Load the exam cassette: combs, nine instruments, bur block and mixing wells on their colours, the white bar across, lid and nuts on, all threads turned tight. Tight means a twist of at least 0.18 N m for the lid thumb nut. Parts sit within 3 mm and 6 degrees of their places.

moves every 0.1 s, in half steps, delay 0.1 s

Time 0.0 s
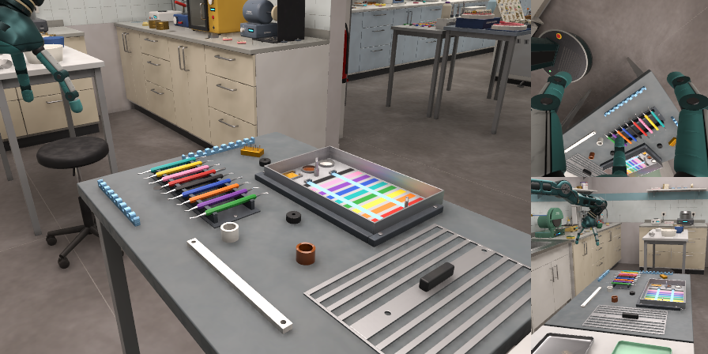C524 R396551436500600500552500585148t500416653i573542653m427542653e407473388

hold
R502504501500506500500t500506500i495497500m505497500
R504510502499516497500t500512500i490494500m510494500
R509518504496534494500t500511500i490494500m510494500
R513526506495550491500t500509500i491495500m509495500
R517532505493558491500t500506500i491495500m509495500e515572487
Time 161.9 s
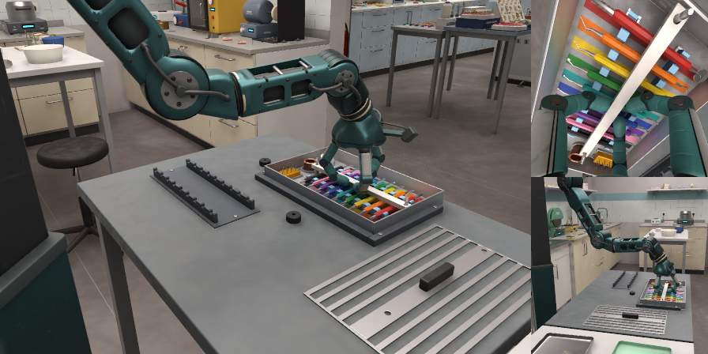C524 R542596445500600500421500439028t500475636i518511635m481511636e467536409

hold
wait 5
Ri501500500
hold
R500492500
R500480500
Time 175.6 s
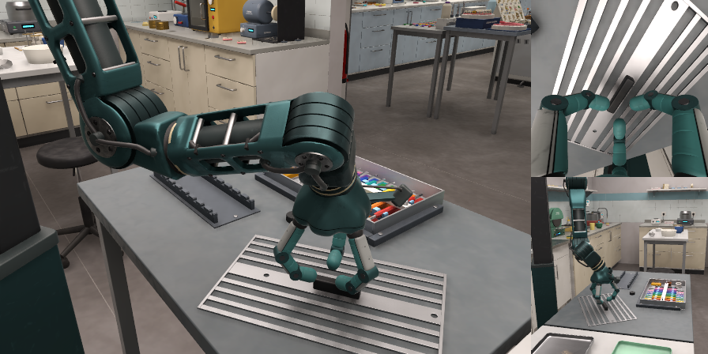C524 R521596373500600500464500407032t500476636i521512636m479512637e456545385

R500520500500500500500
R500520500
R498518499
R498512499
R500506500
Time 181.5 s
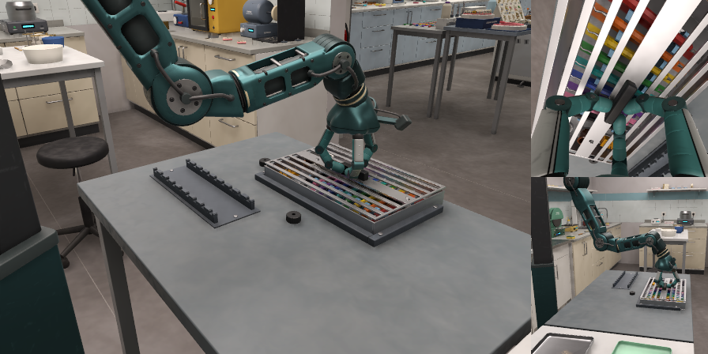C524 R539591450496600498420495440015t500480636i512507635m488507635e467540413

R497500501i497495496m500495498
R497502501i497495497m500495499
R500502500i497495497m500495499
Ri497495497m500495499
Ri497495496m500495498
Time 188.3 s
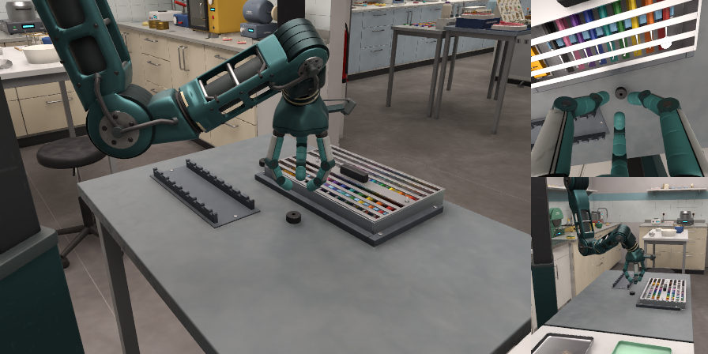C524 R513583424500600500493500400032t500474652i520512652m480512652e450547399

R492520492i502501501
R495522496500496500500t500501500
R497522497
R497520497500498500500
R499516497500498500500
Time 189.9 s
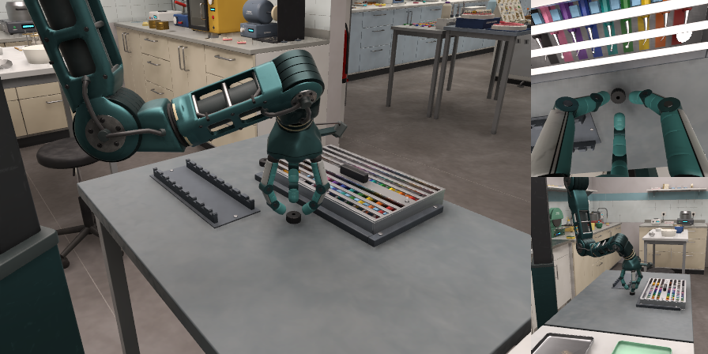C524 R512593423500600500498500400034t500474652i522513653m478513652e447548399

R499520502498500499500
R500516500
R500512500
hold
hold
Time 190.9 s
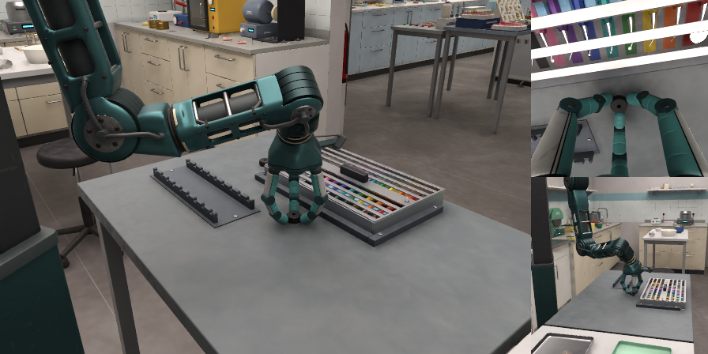C524 R512598423500600500498500400024t500480653i517510653m482511653e446548399

Rt500504499i495497498m505497498
Rt500505497i493496496m507496496
hold
Rt500506498i493496497m507496497
hold
hold
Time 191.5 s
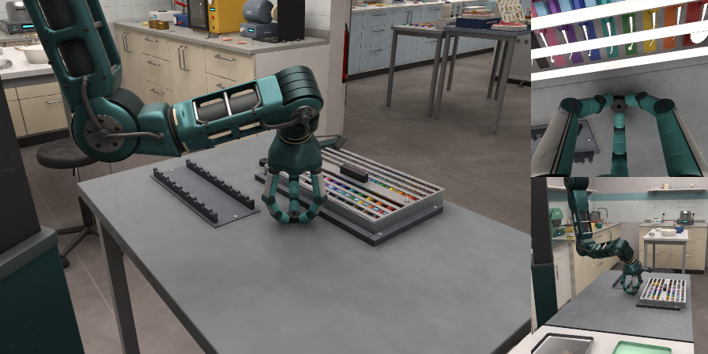C524 R512598423500600500498500400022t500481652i516509652m483510652e446548399

R500490500
R500476500
R500454500
R501438503
R504432515500496500500
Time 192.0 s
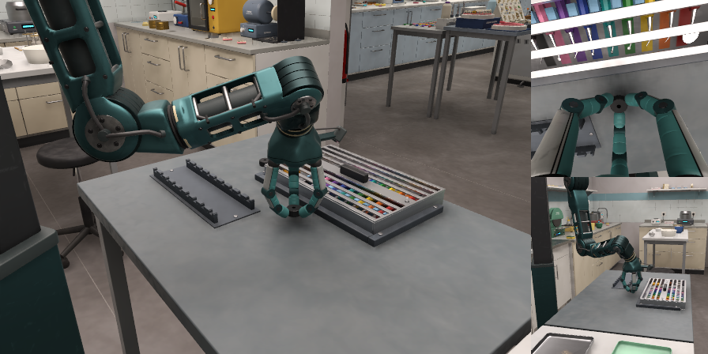C524 R512591423501600500498500400021t500481653i516509652m483510652e447548399

R511438535499492502500
R519460563499486502500
R525480587500480500500
R529492600502480501500
R530494600502482501500
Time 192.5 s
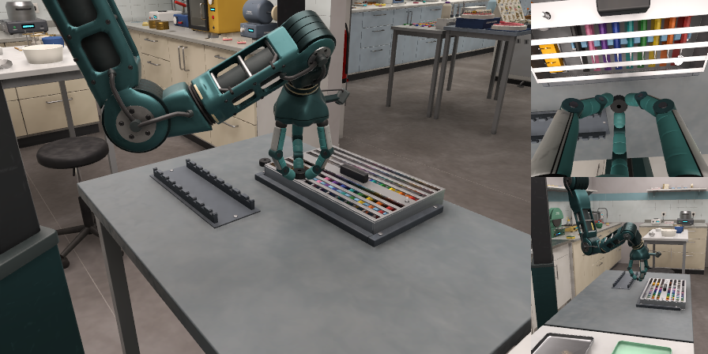C524 R516580437500600499510499400021t500481653i516509652m483510652e459544405

R530496600502482501500
R529496598500484500500
R527496593501486498500
R525496583503490499500
R518496560503492499500
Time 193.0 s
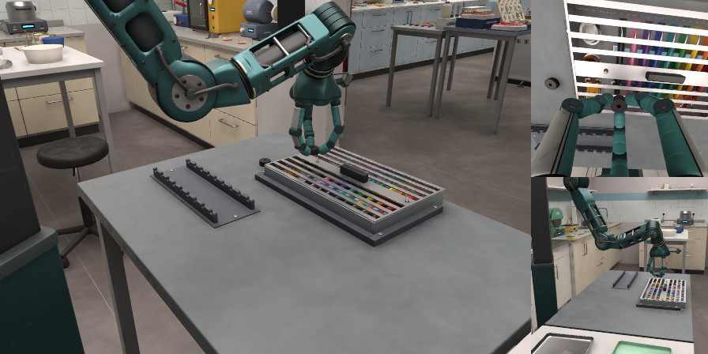C524 R525579464500600499524499403021t500481653i516509652m483510652e472536418

R510496537
R504498515
hold
hold
R501512498500494500500
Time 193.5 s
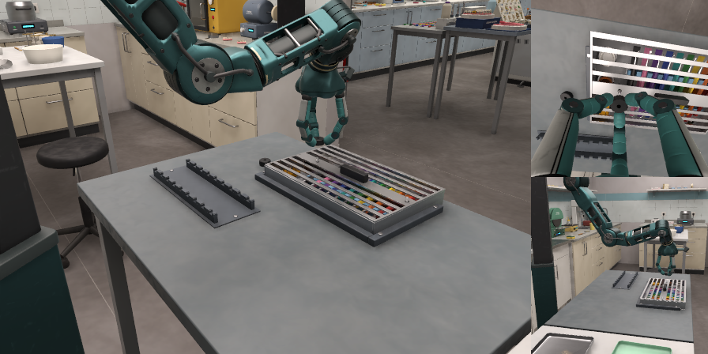C524 R526579469500600500526500403021t500481653i516509652m483510652e474534421

R502522501500488500500
R502528501500480500500
R500528500502470501500
R500522500502462501500
R500516500500456500500t500506497i494496497m506496498
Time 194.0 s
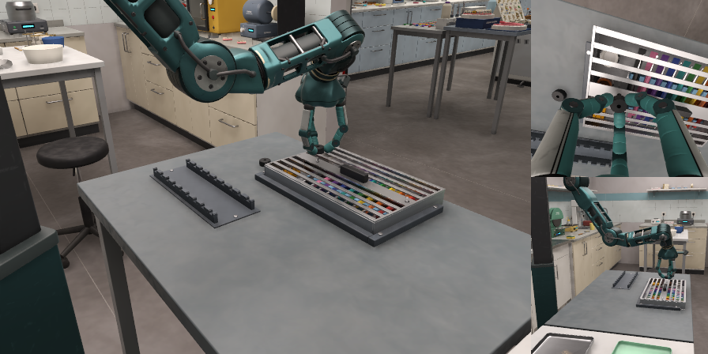C524 R526585469500600500543501410021t500481653i516509652m483510652e477532422

R500510500500454500500
R499508502500454500500
R499506502500454500500
R500506500500454500500
R502506501500454500500
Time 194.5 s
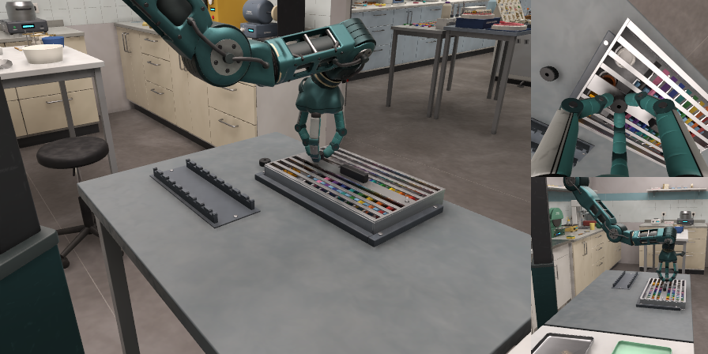C524 R526587470500600500575500434021t500481652i516509652m483510652e483526426

R500506500500456500500
R500502500500472500500i494496498m506495497
hold
hold
R502500501498540499500t500507497i493495496m507494496
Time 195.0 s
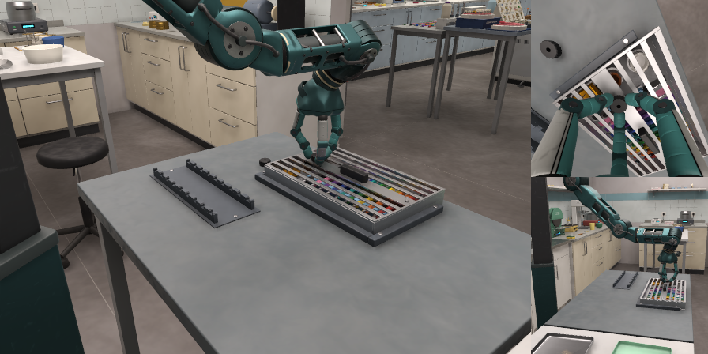C524 R526588469500600500589501455021t500481652i516509653m483510652e485523428

R502502501498580499500t500511495i488492493m512492493
R500500500501602498500t500512495i488492493m513491493
R500500500503602499500i489492494m512491493
R499500502502602501500i489492494m512491494
R501500503500602500500i489492494m512491494
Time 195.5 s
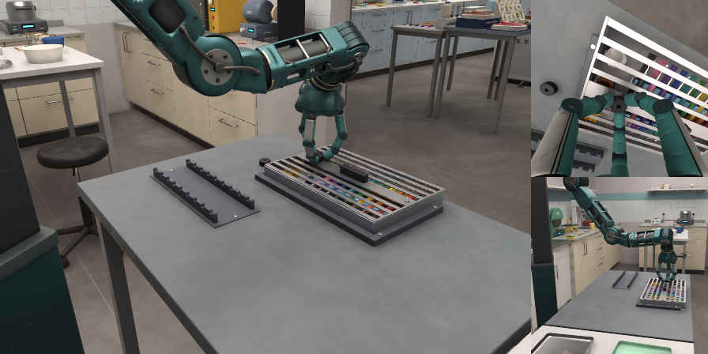C524 R526588469500600500528500404020t500481652i515509652m483510652e474534421

R501500503500602500500i489492494m512491494
R499500502501602498500i489492494m513491493
R499500502501602498500i489492494m513491493
R501500503500596500500t500509496i491494495m510493495
R501500503500562500500t500503499i497498499m503498499
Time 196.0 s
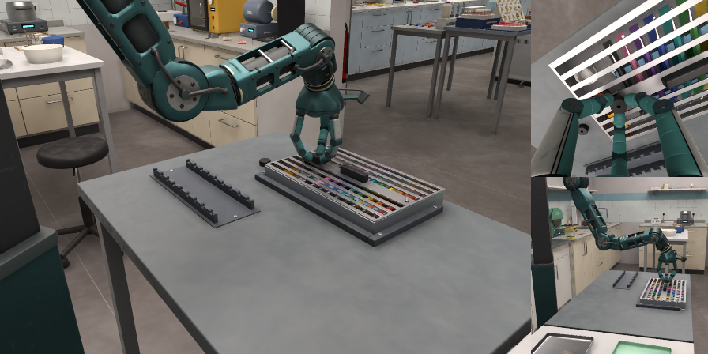C524 R526588469500600500449500414020t500481652i515509652m483510652e462541418

Rt500499500i501500500m499500500
R501500503t500498500m499501500
Rt500498500i501501500m498501500
Rt500498500i501501500m498501500
Rt500498500i502501499m498501499
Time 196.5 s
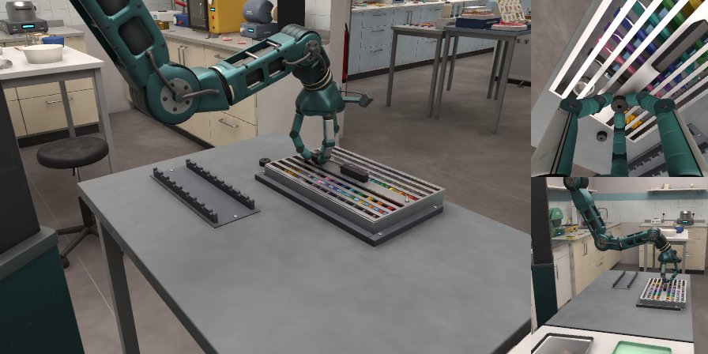C524 R526588470500600500434501425026t500479652i518510653m481511653e461541419

Rt500498500
R498502499500500500500
hold
R498500499500494500500i501501500
R500500500499460502500
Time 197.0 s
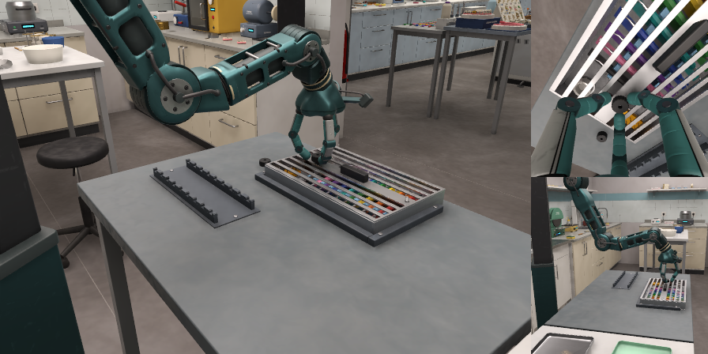C524 R526588470500600500434501425030t500477652i519511652m479512652e461541418

R501500498499422502500t500499500m500500501
R503500499500402500500i501501500
R503500499501398498500
R502500501500398500500
R500498500500396500500
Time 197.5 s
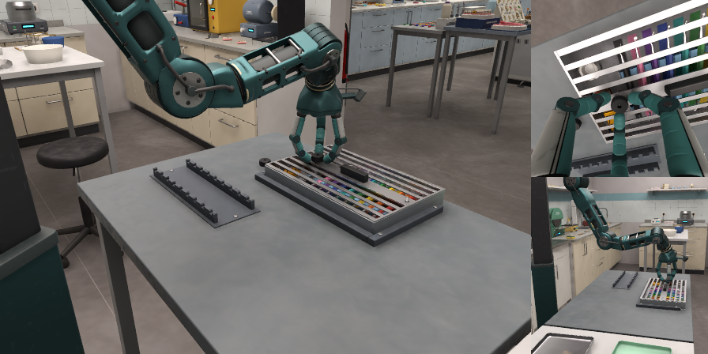C524 R526588469500600500500500400032t500476652i521512652m479512653e471536420

R502498501500398500500
R502500501502398501500t500503500i498499500m503498499
R502500501500398500500t500505500i497498500m505497499
R500500500500404500500m505497500
R497498501500438500500t500502500i497498500
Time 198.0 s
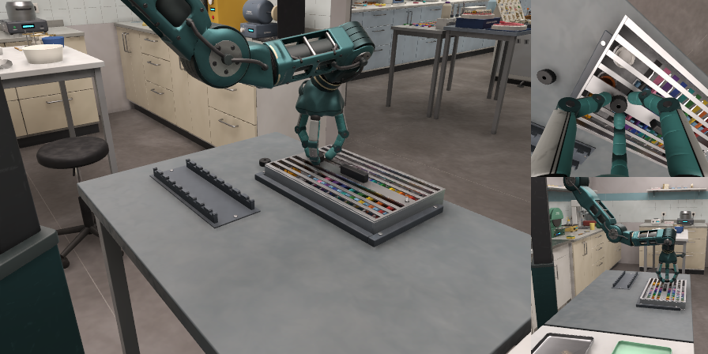C524 R526588470501600500580500439026t500479653i519511652m482510652e484525427

R496498498500484500500i499500500m501500500
R499498497500538500500t500505498i495497498m506497497
R501500498500578500500t500507497i493496497m507496496
R500500500500598500500i493496496m508496495
R498498499500602500500t500507497i492496496m508495496
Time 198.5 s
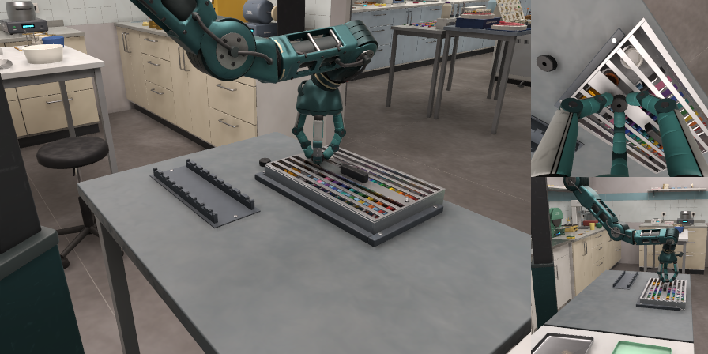C524 R526588469500600500567500426022t500480652i517510652m484509652e479530424

R498498499502602501500t500508496i491495495m509495495
R498498499500602500500t500509496i490494495m510494495
R498498499500602500500t500510496i489494495m512493494
R498498499501602498500
R500498500501602498500
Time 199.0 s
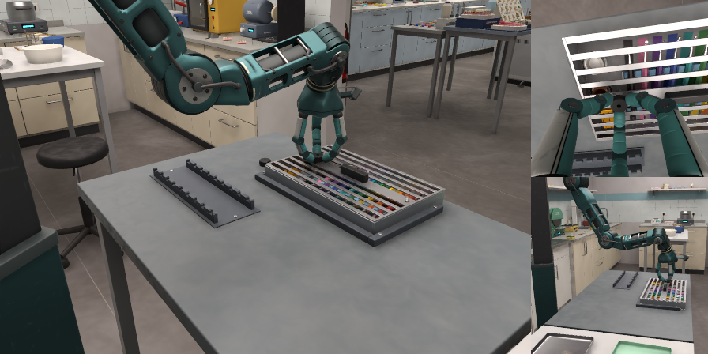C524 R526588469499600500483500402021t500481652i516509651m484509652e466539418

R500498500500596500500
R499498502500562500500
R500498500501524498500
hold
R500498500500500500500
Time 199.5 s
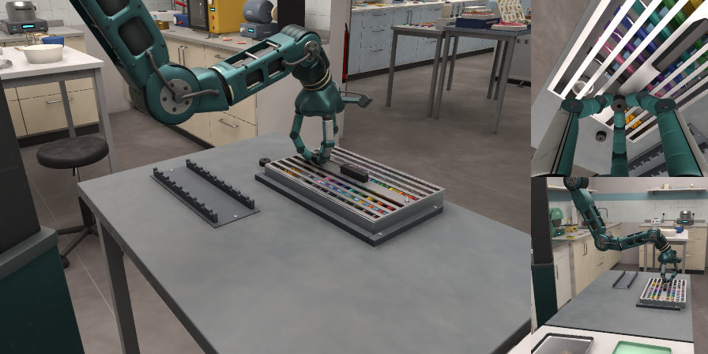C524 R526588469500600500434501425021t500481652i516509651m484509652e461541418

Rt500508497i492495496m509495496
Rt500503499i497498499m503498499
Rt500499500i501500500m499500500
Rt500499500i501501500m499501500
Rt500498500i502501500m499501500
Rt500498500m498501500
Ri502501499m498501499
R500500500t500498500i501500500
Ri501501500m498501500
hold
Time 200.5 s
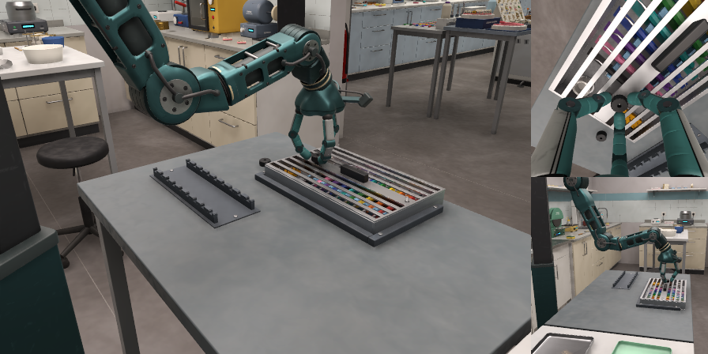C524 R526588470500600500434500425029t500477653i520511652m481511652e461541418

R500500500500494500500t500499500i501501501
R498500499500460500500
R499500497500422500500
R501500498500402500500
R502500501500398500500
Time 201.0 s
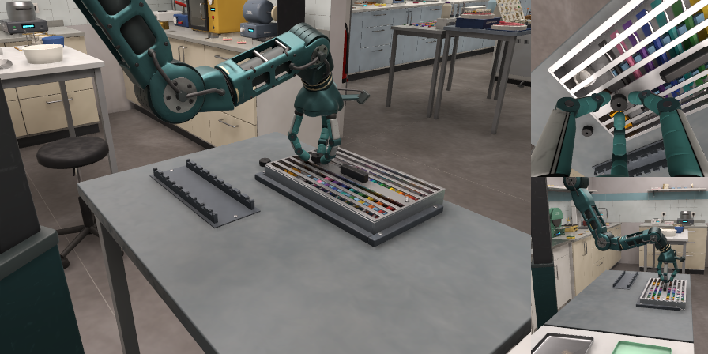C524 R526588469500600500473500404031t500476653i521512653m480512652e465539418

R502500501500398500500
R502500501500396500500
R502500501500398500500
R502498501500398500500t500503500i497498500m502499500
R502498501500398500500t500506500i495497500m504498500
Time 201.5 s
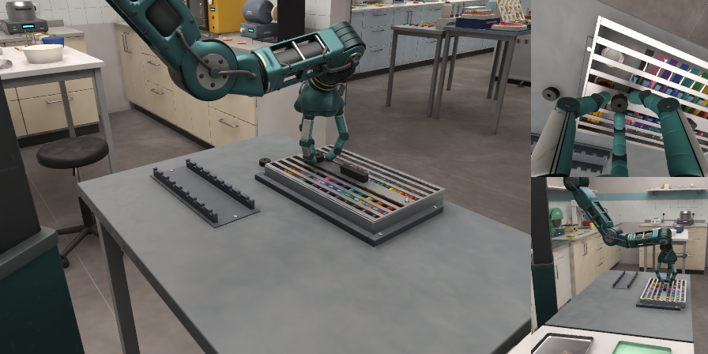C524 R526588469500600500560500420030t500476653i520512653m480512652e479530423

R500500500500406500500
R499500502499440502500t500501499i499499499m501500500
R500500500499482502500t500504498i494497497m504498498
R501498498500536500500t500508496i489494494m509495495
R502498496501578498500t500507497i491495496
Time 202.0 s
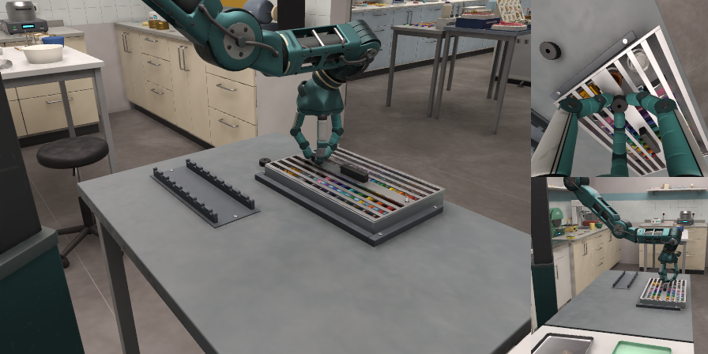C524 R526588470500600500584500446022t500480652i516510652m483510652e484525427

R501498498500598500500
R501498498500604500500t500507497i491495496
R499498497500604500500t500509496i489494494m510494495
R499498497501604498500t500510496i488493494m511494495
R498498499501602498500
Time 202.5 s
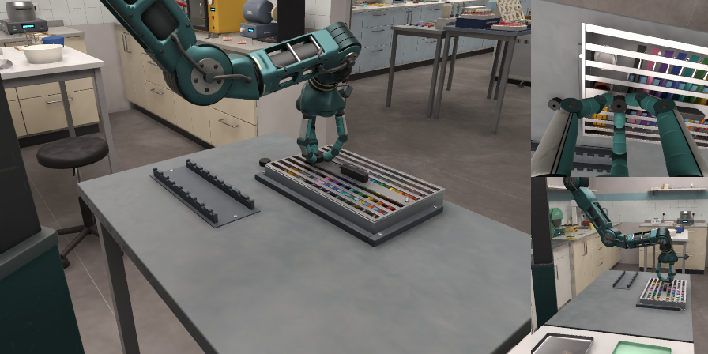C524 R526588469500600499511499401021t500481652i516509652m484509651e471536420

R498498499501604498500
R498498499501604498500m511493494
R500498500501596498500t500507497i491495496m508495496
R500496500501562498500t500502499i497498499m503498499
R500496500501526498500t500499500i501500500m499500500
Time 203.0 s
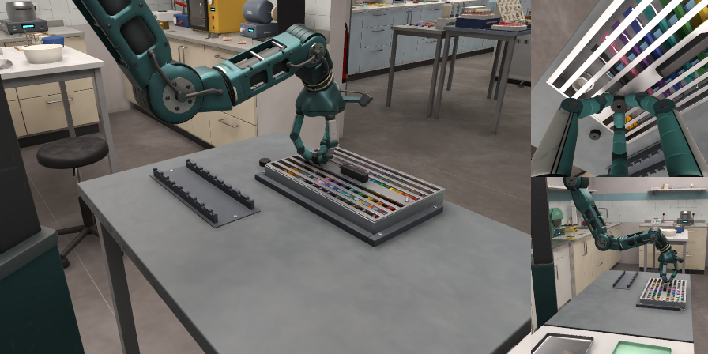C524 R526588469500600500436500423021t500481652i516509652m483510652e462541418

Rt500499500i501501500m499501500
Rt500498500i501501500m498501500
Rt500498500i502501500
hold
hold
R500500500500494500500t500499500i502501500m499501500
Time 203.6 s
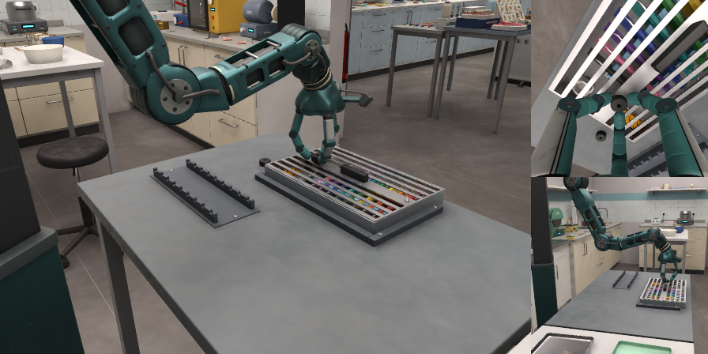C524 R526588469500600500434500425027t500478652i519511652m481511652e461541418

R500500500500460500500t500498500m498501500
R501500498500422500500
R501500498500402500500
R502500501500398500500
R502500501500398500500
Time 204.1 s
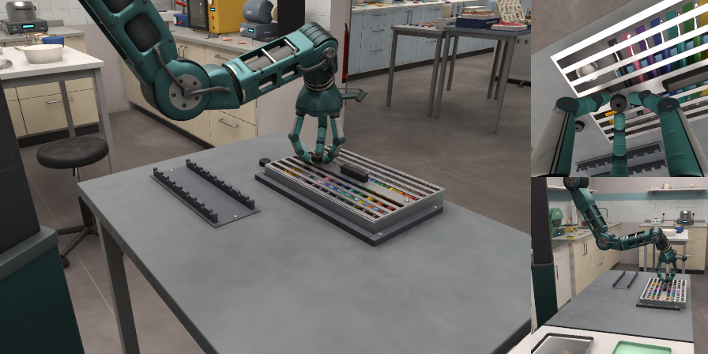C524 R526588469500600500492500400031t500476652i520512652m479512652e468538419

R502500501500398500500
R502500501500398500500
R502500501500398500500t500502500i498499500m501499500
R500500500500400500500t500505500i496498500m503498500
R500498500500406500500
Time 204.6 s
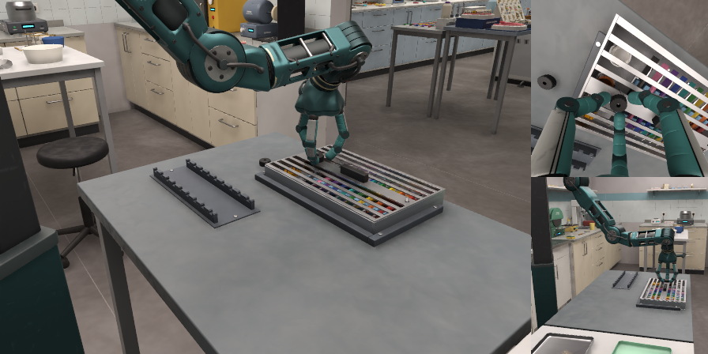C524 R526588469501600500579500439027t500478652i518511652m481511652e481528425

R499498502499438502500t500505500i496498500m503498500
R500500500499482502500t500501499i499499499m501500500
R501500498500538500500t500505498i494497497m505497498
R501500498500580500500t500509496i490494495m510494495
R501500498500598500500t500511495i488493494m512493494
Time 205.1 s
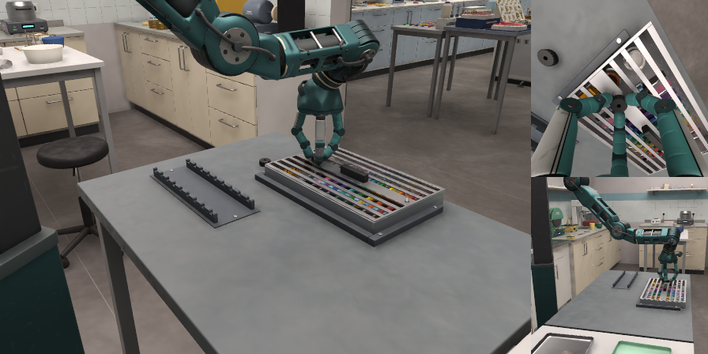C524 R526588470500600500574500432022t500480652i516509652m483510652e482527425

R501500498500602500500
R499500497501602498500
R499498497501604498500
R498498499501604498500
R500498500500602500500
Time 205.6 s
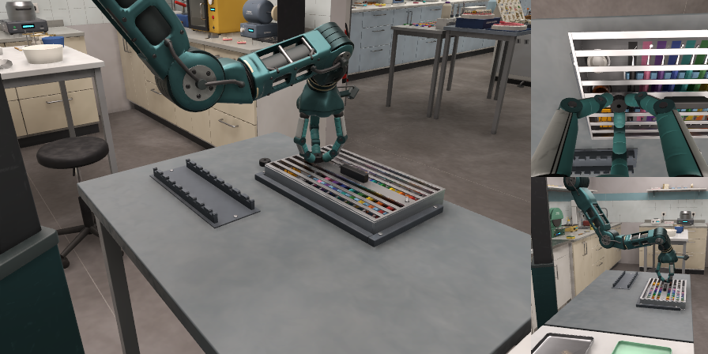C524 R526588469500600500492500400021t500480652i515509651m484509651e468538419

R500498500500602500500
R500498500501596498500
R500498500502562496500
R500498500501524498500
hold
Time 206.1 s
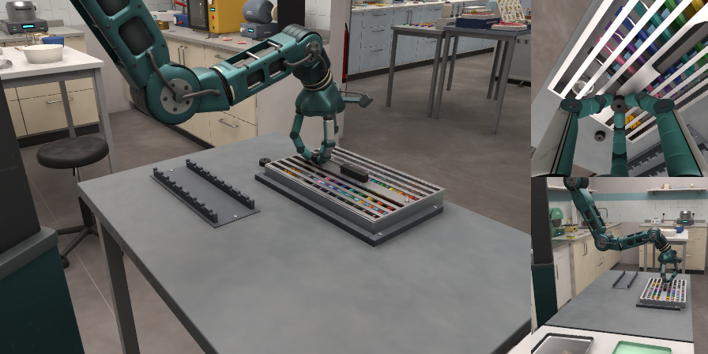C524 R526588469500600500434500425021t500480652i515509651m484509651e461541418

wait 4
R500496500
hold
hold
Rt500507497i492495496m508495496
Rt500502499i497498499m503498499
Rt500499500i501500500m499500500
Rt500499500m499501500
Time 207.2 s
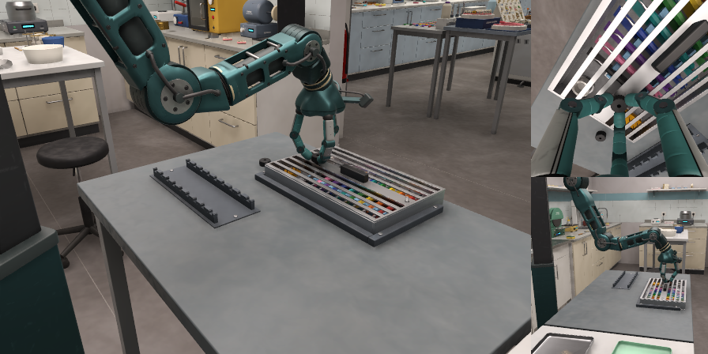C524 R526588469500600500434500425022t500480652i516509652m483510652e461541418

Rt500498500i501501500m499501500
Rt500498500i502501500m499501500
hold
hold
R500500500500494500500i502501500m499501500
R500502500500460500500t500499500i502501500
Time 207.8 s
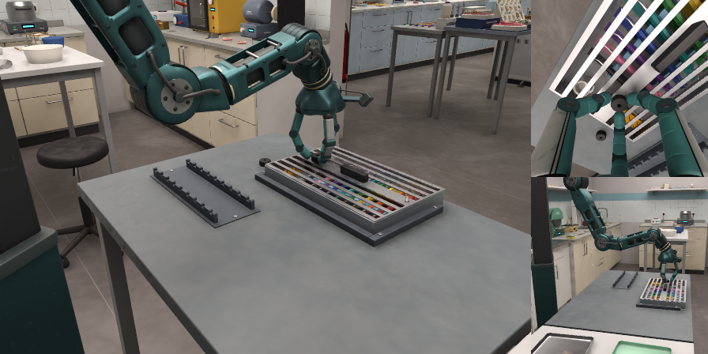C524 R526587469500600500435500424028t500477652i519511652m481511652e462541418

R501502498500424500500m498501500
R501500498500402500500
R500498500500398500500
R502500501500398500500
R502500501500398500500i501500500
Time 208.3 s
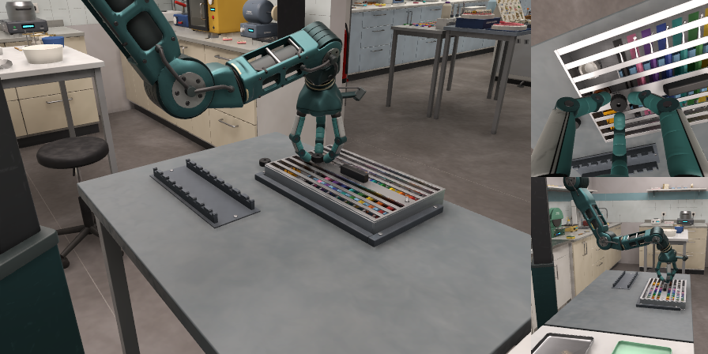C524 R526588469500600500501500400031t500476652i520512652m479512652e471536420

R502500501500398500500
R500500500500398500500t500502500i498499500m502499500
R500498500500398500500t500504500i496498500m504498500
R500498500500406500500t500504500
R499498502501440503500t500499500i496498500m504498500
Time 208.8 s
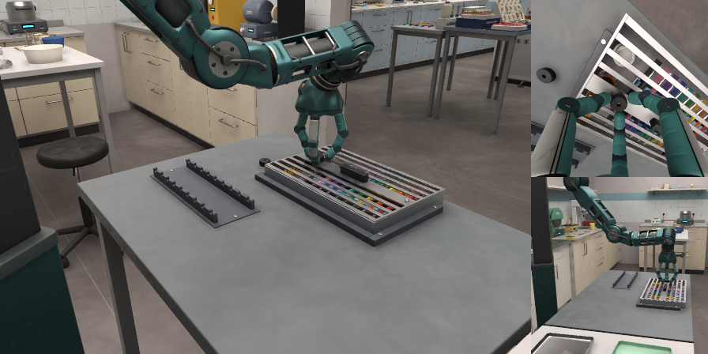C524 R526588469501600500580500440027t500478652i519511652m481511652e483525427

R500500500499484502500t500502499i498499499m502499499
R501500498500536500500t500506498i493496497m506496497
R500500500501578498500t500510496i489494494m511494494
R500500500500598500500t500510496i488493494m512493494
R500500500500602500500
